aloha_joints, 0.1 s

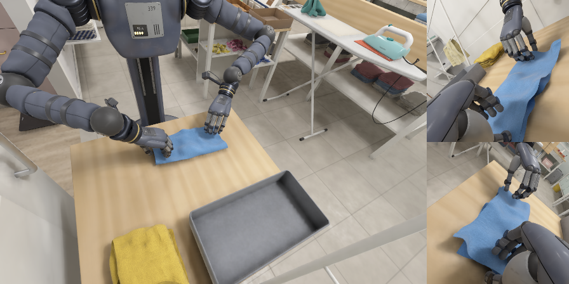R joints 59 39 -64 92 93 -70 -47, 512 -102 824, 0 0 -100, -1 100 0, 27, tips 15 26 124, 21 68 125, 4 68 125, -13 69 122, -28 71 109. L joints 52 62 -77 122 36 -26 36, 483 117 828, 24 -29 -93, -67 64 -37, 31, tips 15 -24 124, 21 -69 125, 4 -70 125, -13 -70 121, -28 -72 109. Torso joints 628. Base. Camera 929 -160 1389, -52 36 -77, 44 89 12
[0.907, 1.078, -1.350, 2.126, 0.620, -0.451, 0.621, 0.32, 0.015, -0.024, 0.124, 0.021, -0.069, 0.125, 0.004, -0.070, 0.125, -0.013, -0.070, 0.121, -0.028, -0.072, 0.109, 1.021, 0.679, -1.110, 1.614, 1.617, -1.215, -0.823, 0.28, 0.015, 0.026, 0.124, 0.021, 0.068, 0.125, 0.004, 0.068, 0.125, -0.013, 0.069, 0.122, -0.028, 0.071, 0.109, 0.628, 0.000, 0.000, 0.000]

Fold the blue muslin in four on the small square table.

[0.904, 1.077, -1.350, 2.124, 0.617, -0.450, 0.621, 0.32, 0.015, -0.024, 0.124, 0.021, -0.070, 0.125, 0.004, -0.070, 0.125, -0.013, -0.069, 0.121, -0.028, -0.072, 0.109, 1.018, 0.678, -1.111, 1.612, 1.615, -1.213, -0.826, 0.28, 0.015, 0.025, 0.124, 0.021, 0.068, 0.125, 0.004, 0.067, 0.125, -0.013, 0.069, 0.122, -0.028, 0.071, 0.109, 0.627, 0.000, 0.000, 0.000]
